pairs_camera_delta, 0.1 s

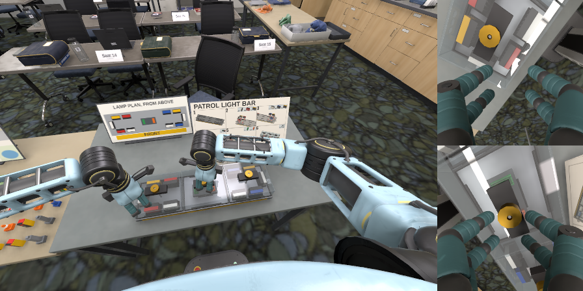R -40 136 610, 0 61 79, 23 -77 59, 38, tips 18 -27 131, 19 27 131, -19 23 130, -19 -23 130. L -260 180 530, 0 61 79, 65 60 -47, 43, tips 19 30 131, 19 -30 131, -19 -30 131, -19 29 131. Base. Camera 1531, 0 -61 -79

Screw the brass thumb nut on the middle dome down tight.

R: position x=-1 y=-10 z=+7 rotation rx=-0.1 ry=-23.1 rz=-30.2 grip=-1 thumb thumb_x=+0 thumb_y=+1 thumb_z=+0 index index_x=+0 index_y=+0 index_z=+0 middle middle_x=+0 middle_y=+1 middle_z=+0 ring ring_x=+0 ring_y=-2 ring_z=+0 | L: position x=+0 y=+0 z=+0 grip=+1 thumb thumb_x=+0 thumb_y=+0 thumb_z=+0 index index_x=+0 index_y=-1 index_z=-1 middle middle_x=+0 middle_y=+0 middle_z=+0 ring ring_x=+0 ring_y=+0 ring_z=+0 | base forward=+0 left=+0 turn_left=+0.0
